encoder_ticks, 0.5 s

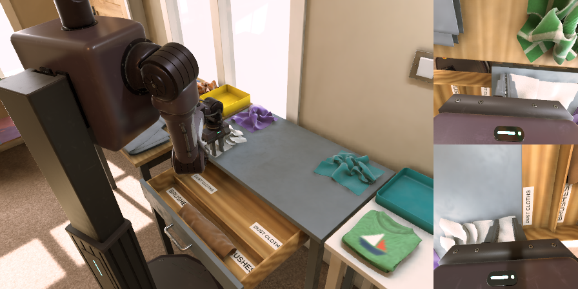R joints 7 -6 -31 79 51 -88 -89, 442 -61 816, 0 0 -100, -94 35 0, 28. L joints 14 -1 -13 73 -34 -86 -63, 493 95 814, 1 -1 -100, 94 -35 1, 2. Torso joints 847. Base. Camera -401 -667 1613, 65 47 -59, 52 -85 -10
2133,1979,1700,2949,2626,1047,1033,28,2207,2034,1899,2883,1659,1070,1328,2,847,0,0,2048

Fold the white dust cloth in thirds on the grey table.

2132,1974,1705,2942,2621,1054,1033,28,2208,2035,1897,2878,1660,1072,1328,4,847,0,0,2048
